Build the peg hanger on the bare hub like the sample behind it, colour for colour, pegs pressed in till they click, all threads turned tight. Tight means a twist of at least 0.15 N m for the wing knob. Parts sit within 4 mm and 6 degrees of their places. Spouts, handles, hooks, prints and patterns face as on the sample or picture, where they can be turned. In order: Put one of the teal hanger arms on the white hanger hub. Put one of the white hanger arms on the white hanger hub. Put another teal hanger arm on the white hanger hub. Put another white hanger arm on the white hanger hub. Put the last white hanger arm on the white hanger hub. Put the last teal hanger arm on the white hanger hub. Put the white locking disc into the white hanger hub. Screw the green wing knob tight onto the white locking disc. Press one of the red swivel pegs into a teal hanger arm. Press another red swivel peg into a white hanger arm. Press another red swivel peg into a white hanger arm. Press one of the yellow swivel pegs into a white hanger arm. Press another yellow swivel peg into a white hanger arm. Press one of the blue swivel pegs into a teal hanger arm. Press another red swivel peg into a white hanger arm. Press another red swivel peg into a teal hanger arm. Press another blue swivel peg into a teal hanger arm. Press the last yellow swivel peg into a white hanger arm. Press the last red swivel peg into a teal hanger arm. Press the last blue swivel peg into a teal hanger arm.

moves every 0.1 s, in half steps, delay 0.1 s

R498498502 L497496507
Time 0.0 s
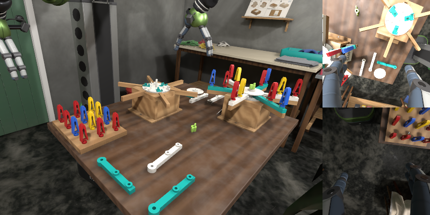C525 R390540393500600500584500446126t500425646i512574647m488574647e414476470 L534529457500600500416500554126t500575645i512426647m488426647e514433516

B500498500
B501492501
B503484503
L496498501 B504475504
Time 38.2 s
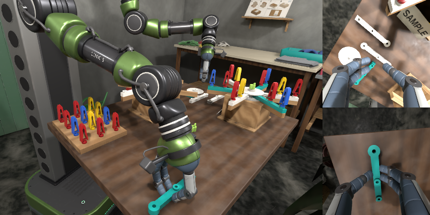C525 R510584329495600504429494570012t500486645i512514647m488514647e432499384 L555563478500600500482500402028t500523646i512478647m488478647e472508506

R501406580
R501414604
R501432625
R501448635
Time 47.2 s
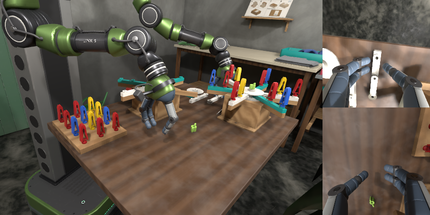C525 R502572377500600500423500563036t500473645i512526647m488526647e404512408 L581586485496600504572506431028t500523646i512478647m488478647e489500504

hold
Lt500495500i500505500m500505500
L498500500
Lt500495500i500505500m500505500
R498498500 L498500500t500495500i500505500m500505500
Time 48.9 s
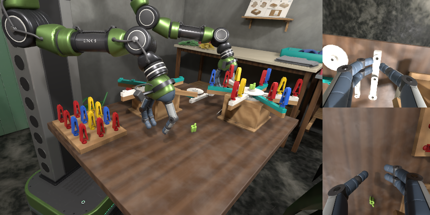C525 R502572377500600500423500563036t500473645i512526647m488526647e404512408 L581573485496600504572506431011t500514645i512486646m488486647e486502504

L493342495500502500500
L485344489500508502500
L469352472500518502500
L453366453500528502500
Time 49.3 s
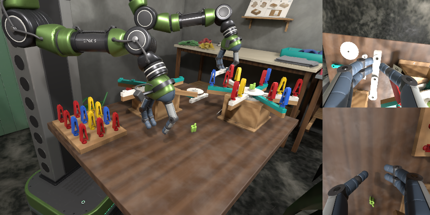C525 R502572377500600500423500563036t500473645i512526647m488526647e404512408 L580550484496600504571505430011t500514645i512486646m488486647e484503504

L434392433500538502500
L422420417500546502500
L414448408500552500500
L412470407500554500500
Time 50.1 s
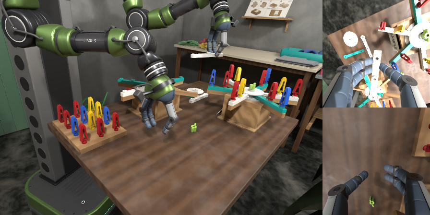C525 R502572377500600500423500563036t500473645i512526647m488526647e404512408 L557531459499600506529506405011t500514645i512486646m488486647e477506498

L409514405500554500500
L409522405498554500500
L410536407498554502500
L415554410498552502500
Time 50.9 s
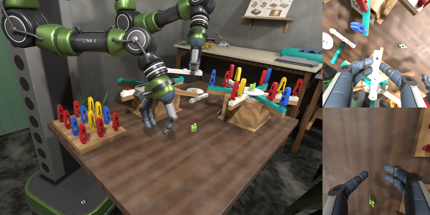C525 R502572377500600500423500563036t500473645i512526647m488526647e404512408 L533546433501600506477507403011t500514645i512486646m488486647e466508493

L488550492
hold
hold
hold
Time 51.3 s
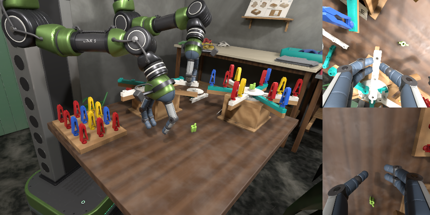C525 R502572377500600500423500563036t500473645i512526647m488526647e404512408 L531554431501600505473506404011t500514645i512486646m488486647e464509493

hold
hold
L498510502502500500500
L497522503
L497528503
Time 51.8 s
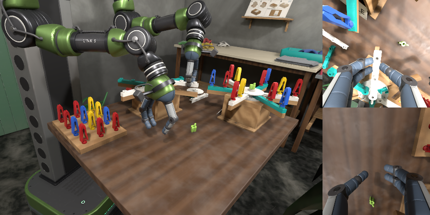C525 R502572377500600500423500563036t500473645i512526647m488526647e404512408 L531555431501600506473506404011t500514645i512486646m488486647e464509493

L496526501502500500500
L496524501
L498520500
L498514500t500491497i500509497
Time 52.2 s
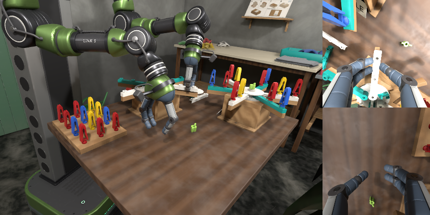C525 R502572377500600500423500563036t500473645i512526647m488526647e404512408 L530559431501600507473507404011t500514645i512486646m488486647e464509493

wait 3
L498500502t500495498i500504498m500505498
Lt500499500i500500501m500500501
L498498502t500502500i500498500m500498500
Lt500503500i500497500m500497500
Lt500504500i500496500m500496500
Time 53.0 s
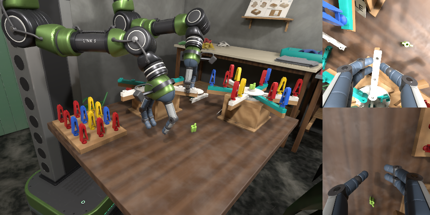C525 R502572377500600500423500563036t500473645i512526647m488526647e404512408 L530560431501600507473507404014t500516645i512485647m488485647e464509493

L498496500t500506500i500494500m500494500
L498476500
L499456504500504500500
L505442513500516500500
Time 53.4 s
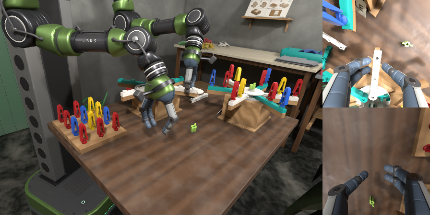C525 R502572377500600500423500563036t500473645i512526647m488526647e404512408 L530560431501600507473507404025t500521645i512480647m488480647e463509494

L511442524500528500500t500501500
L516460533500540500500
L519480539500548500500
L520498545502552502500
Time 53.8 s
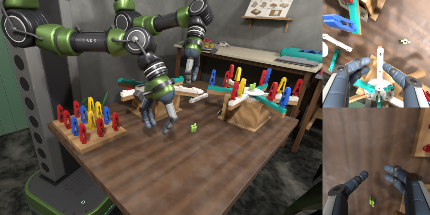C525 R502572377500600500423500563036t500473645i512526647m488526647e404512408 L532551434502600506462507408028t500523645i512478647m488478647e466509493

L518506545502554500500
L518508545500554498500
L518510543497552495500
L515510542494548489500
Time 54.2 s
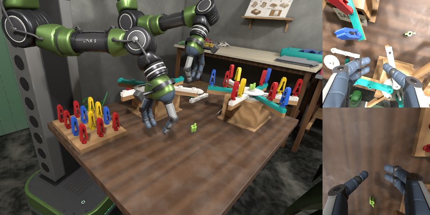C525 R502572377500600500423500563036t500473645i512526647m488526647e404512408 L535552441504600506438507422028t500523645i512478647m488478647e469508493

L515508540489544480500
L513508538488542474500
L512508536487542470500
L510508537491542469500
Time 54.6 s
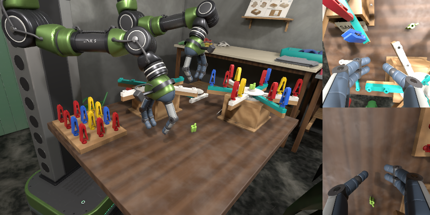C525 R502572377500600500423500563036t500473645i512526647m488526647e404512408 L538553447513599499421510439028t500523645i512478647m488478647e468508496

L512510536493542469500
L513510538499542467500
L515510540501544469500
L515510540506544470500
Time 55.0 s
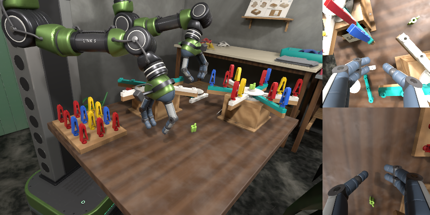C525 R502572377500600500423500563036t500473645i512526647m488526647e404512408 L540555452528595490412522458028t500523645i512478647m488478647e462510500

L515510542508544472500
L515510542512546473500
L517510541515546476500
L517510541520546477500
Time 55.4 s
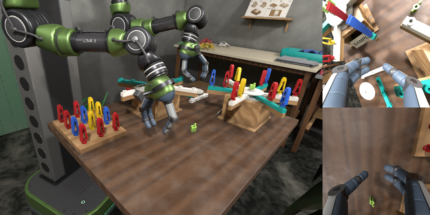C525 R502572377500600500423500563036t500473645i512526647m488526647e404512408 L543556458540590485409537480028t500523645i512478647m488478647e458512502

L517510541522546481500
L517510541523546483500
L518510543524546487500
L518510543525544490500
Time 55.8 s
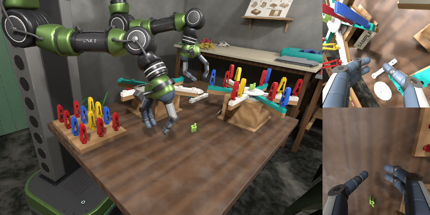C525 R502572377500600500423500563036t500473645i512526647m488526647e404512408 L547558464546587483412548507028t500523645i512478647m488478647e456512503

L520510543527544492500
L520512543528546496500
L519518541527546502500
L519528539526544508500
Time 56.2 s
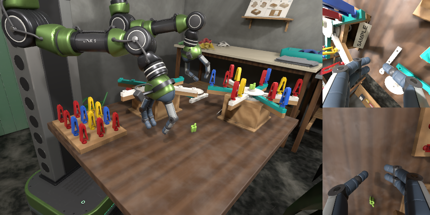C525 R502572377500600500423500563036t500473645i512526647m488526647e404512408 L550560471546587484420549534028t500523645i512478647m488478647e457512503

L518540537526542517500
L518554533524538525500
L516566527521532532500
L513574520519524539500
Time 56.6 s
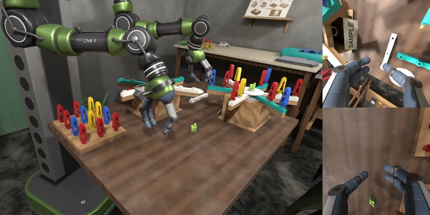C525 R502572377500600500423500563036t500473645i512526647m488526647e404512408 L553566477536592486428537558028t500523645i512478647m488478647e463510502

L509574512515516542500
L506560507512508536500
L501544504510504528500
hold
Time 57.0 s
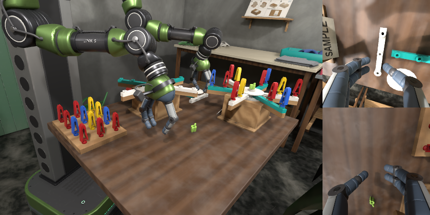C525 R502572377500600500423500563036t500473645i512526647m488526647e404512408 L555578480515599492429516568028t500523645i512478647m488478647e477505498

hold
hold
hold
L498500500
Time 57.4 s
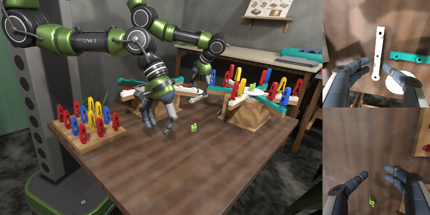C525 R502572377500600500423500563036t500473645i512526647m488526647e404512408 L554581480508600495429509569028t500523645i512478647m488478647e482503496

hold
hold
L500506498501500504500
L498514498502500508500
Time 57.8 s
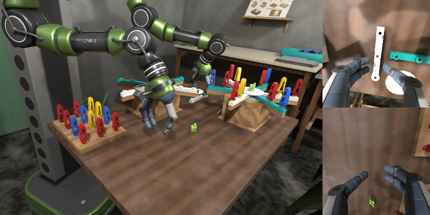C525 R502572377500600500423500563036t500473645i512526647m488526647e404512408 L554581480508600495429509569028t500523645i512478647m488478647e483503496

L498524498502500508500
L498528500
L498524500
hold
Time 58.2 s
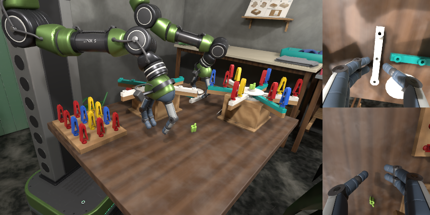C525 R502572377500600500423500563036t500473645i512526647m488526647e404512408 L554585480504600496428506569028t500523645i512478647m488478647e486500495

hold
hold
hold
L498500500t500496500i500505500m500505500
Lt500495500m500506500
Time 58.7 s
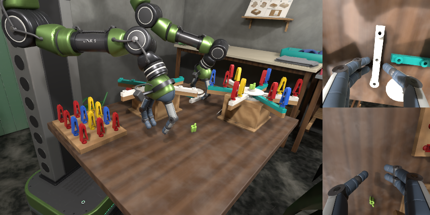C525 R502572377500600500423500563036t500473645i512526647m488526647e404512408 L554586480504600496428506569028t500523645i512478647m488478647e487500495

L498500500i500505500m500506500
Lt500495500i500505500m500506500
Lt500495500i500505500m500506500
Lt500495500i500505500m500506500
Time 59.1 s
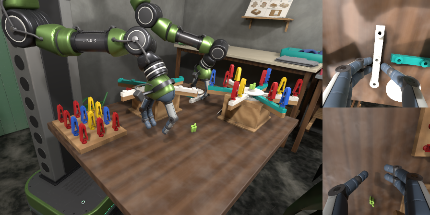C525 R502572377500600500423500563036t500473645i512526647m488526647e404512408 L554586480504600496428506569017t500518645i512484647m488485647e487500495

Lt500501500i500503500m500501499
L498498500t500496498i500503498m500504498
L498480500499500494500t500492497i500506497m500507497
L496456501495500485500t500488495i500508496m500509496
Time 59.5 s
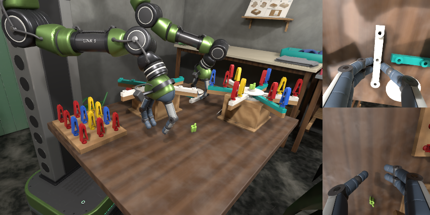C525 R502572377500600500423500563036t500473645i512526647m488526647e404512408 L554586480504600496428506569013t500517646i512487647m488487647e487500495

L496432501492500473500t500489496i500507497
L492412502488500464500
L488396501488504456500
L484384500490508453500i500508497
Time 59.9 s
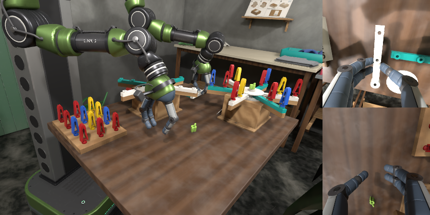C525 R502572377500600500423500563036t500473645i512526647m488526647e404512408 L555578480515599492429516569011t500516645i512487646m488488646e477505498

L474378495494516454500
L468380493501524459500
L459394489509534465500
L454412486515540474500
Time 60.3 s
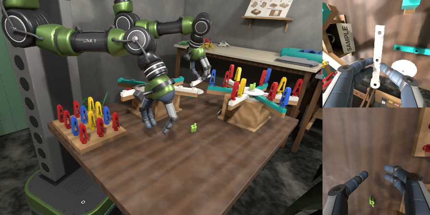C525 R502572377500600500423500563036t500473645i512526647m488526647e404512408 L552560479537592486440535572011t500516645i512487646m488488646e461511502

L449432483519544484500
L447450483523546493500
L447466483524546499500
L449478485524546505500
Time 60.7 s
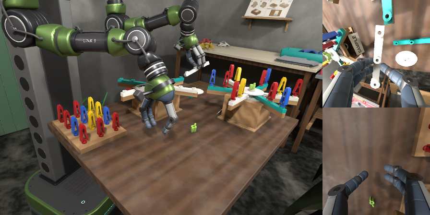C525 R502572377500600500423500563036t500473645i512526647m488526647e404512408 L545548477544589485462533586011t500516645i512487646m488488646e451513505

L449486485522546507500
L451490484521546512500
L451492484520546514500
L451492484520546516500
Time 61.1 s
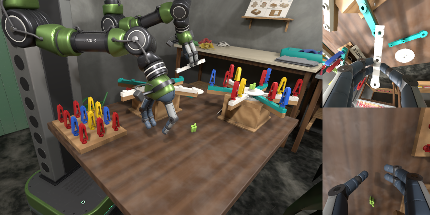C525 R502572377500600500423500563036t500473645i512526647m488526647e404512408 L537545474538592486484521596011t500516645i512487646m488488646e447513506

L453492484518546517500
L453492484518546517500
L453494484516548519500
L454494486515548519500
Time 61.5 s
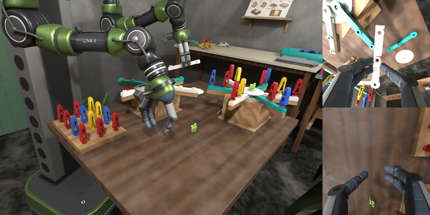C525 R502572377500600500423500563036t500473645i512526647m488526647e404512408 L530545472526596488507511599011t500516645i512487646m488488646e445513507

L454494486513546522500
L454494486513546522500
L455494483511546522500
L455492483511546522500
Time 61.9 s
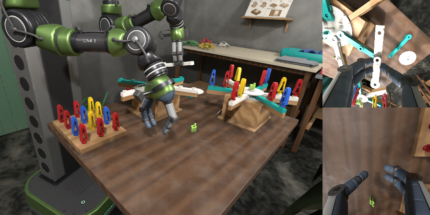C525 R502572377500600500423500563036t500473645i512526647m488526647e404512408 L523544469513599491531505595011t500516645i512487646m488488646e444513507

L455492483509548521500
L453492484508548517500
L449494485505550511500
L448494485504550507500
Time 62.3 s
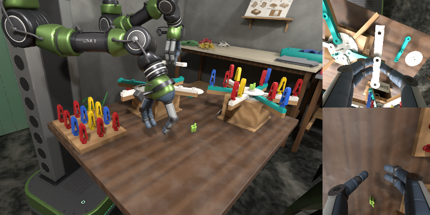C525 R502572377500600500423500563036t500473645i512526647m488526647e404512408 L516543466500600494553505584011t500516645i512487646m488488646e443513507

L448492485501552504500
L447494483500552502500
L447494483500554500500
L445496483500552500500
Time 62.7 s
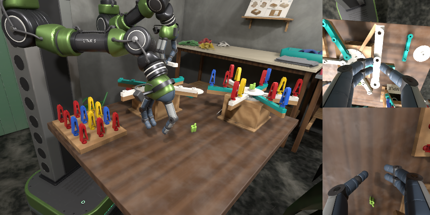C525 R502572377500600500423500563036t500473645i512526647m488526647e404512408 L508542464495600497574506567011t500516645i512487646m488488646e439513511

L445502483500552500500
L447514483498552500500
L451544484498548500500
L458568487498542500500
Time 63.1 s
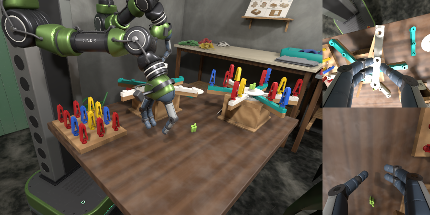C525 R502572377500600500423500563036t500473645i512526647m488526647e404512408 L499542461495600499590506543011t500516645i512487646m488488646e434513517

L470578492498528500500
L481568496
L489546498500508500500
hold
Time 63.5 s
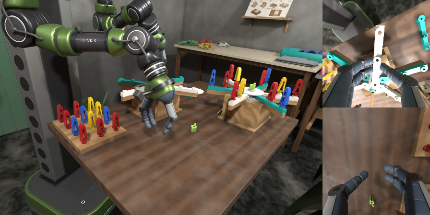C525 R502572377500600500423500563036t500473645i512526647m488526647e404512408 L494553460494600499596506526011t500516645i512487646m488488646e430512524

hold
hold
hold
hold
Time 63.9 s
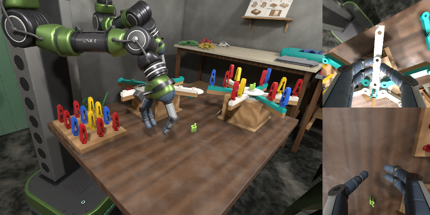C525 R502572377500600500423500563036t500473645i512526647m488526647e404512408 L494556459494600499597506524011t500516645i512487646m488488646e430511524

L500504502500502498500
L500510502
L500516502502504500500
L500518502
L500518500
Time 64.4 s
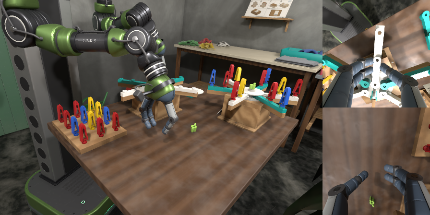C525 R502572377500600500423500563036t500473645i512526647m488526647e404512408 L494558460494600500597505523011t500516645i512487646m488488646e430511525

L500516500
L498512500
hold
hold
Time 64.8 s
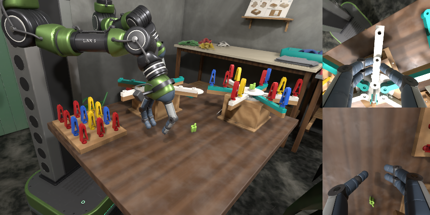C525 R502572377500600500423500563036t500473645i512526647m488526647e404512408 L494560460494600500597505523011t500515645i512487646m488487646e430511525

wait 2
Lt500495498i500504499m500504499
L498498500t500499500i500500501m500501500
Lt500501500i500498500m500499500
Lt500503500i500497500m500497500
Lt500504500i500496500m500496500
L498496500t500506500i500494500m500493500
L498480500t500504500
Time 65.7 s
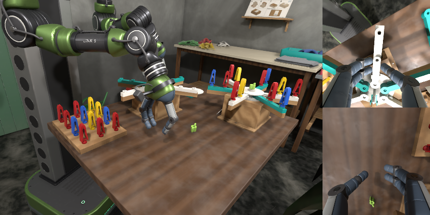C525 R502572377500600500423500563036t500473645i512526647m488526647e404512408 L494560459494600500597505523018t500519645i512484647m488484647e430511525

L501462504500498500500i500496500
L511444514500494500500m500498500
L526440527500488500500
L547464547498478498500
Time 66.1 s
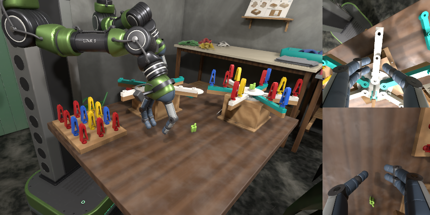C525 R502572377500600500423500563036t500473645i512526647m488526647e404512408 L495556460494600500597505523027t500522645i512479647m488479647e430511524

L564498566498472498500
L575536578500466500500
L580560583500464500500
L580574585500464498500
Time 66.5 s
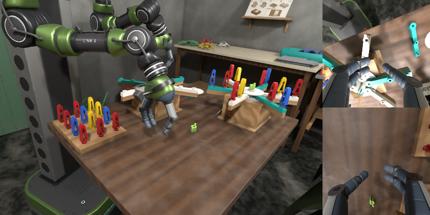C525 R502572377500600500423500563036t500473645i512526647m488526647e404512408 L503553468494600498593506536027t500522645i512478647m488478647e428512521

L580582585500464498500
L578584583502464498500
L577586581502464498500
L575584580502466498500
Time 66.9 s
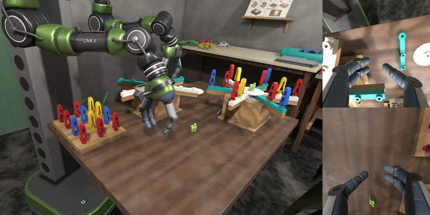C525 R502572377500600500423500563036t500473645i512526647m488526647e404512408 L516565481495600497585506553027t500522645i512478647m488478647e429512516

L572578574500468498500
L557562561500474498500
L541546544500480498500
L524526527
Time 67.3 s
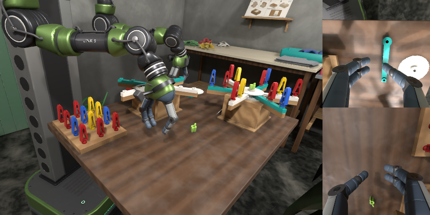C525 R502572377500600500423500563036t500473645i512526647m488526647e404512408 L527577492495600496574506567027t500522645i512478647m488478647e435513511

hold
hold
hold
hold
